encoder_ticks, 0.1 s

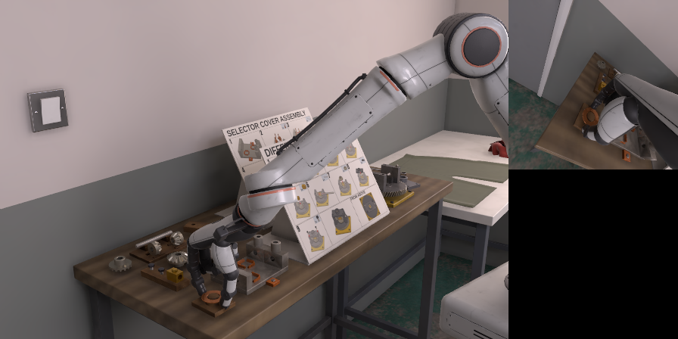R joints -55 30 102 -66 36 80, 508 491 890, 3 0 -100, 98 19 3, 26, tips 22 33 177, 22 100 178, 9 62 93, -14 58 83, -30 58 75. Torso joints 516. Base. Camera -336 1007 1457, 77 -57 -29, -60 -80 -2
1428,2388,3209,1296,2454,2961,26,22,33,177,22,100,178,9,62,93,-14,58,83,-30,58,75,516,0,0,2048

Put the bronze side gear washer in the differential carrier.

1428,2386,3208,1299,2455,2956,11,22,40,175,23,92,177,9,63,90,-15,58,80,-30,59,73,515,0,0,2048
